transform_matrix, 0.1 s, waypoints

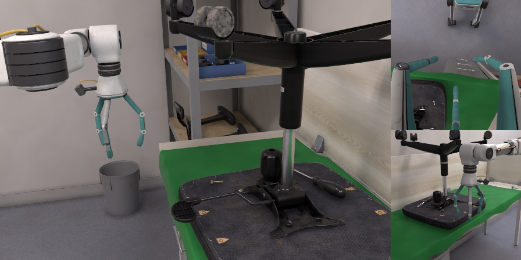R 514 -86 174, 0 0 -100, 45 89 0, 105, tips 0 -58 200, 51 30 200, -52 30 200. Base. Camera 411 -1292 626, 25 91 -33, 96 -28 -5
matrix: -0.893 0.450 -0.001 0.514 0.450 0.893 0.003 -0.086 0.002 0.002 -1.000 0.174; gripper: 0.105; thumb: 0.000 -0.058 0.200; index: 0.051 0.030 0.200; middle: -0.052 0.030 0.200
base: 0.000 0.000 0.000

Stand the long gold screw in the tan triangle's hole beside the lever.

matrix: -0.774 0.633 0.008 0.564 0.633 0.774 0.004 -0.108 -0.004 0.008 -1.000 0.136; gripper: 0.085; thumb: 0.000 -0.047 0.200; index: 0.041 0.024 0.200; middle: -0.042 0.025 0.200
